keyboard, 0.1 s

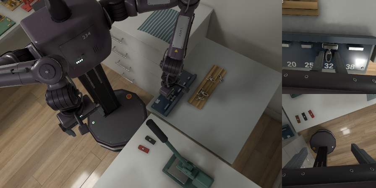R -269 712 266, 0 100 0, -79 0 -61, 110. L 34 1062 534, 0 100 1, -65 1 -76, 25. Base. Camera 1090, -10 88 46, 99 11 0

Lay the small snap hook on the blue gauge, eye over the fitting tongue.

L> r9
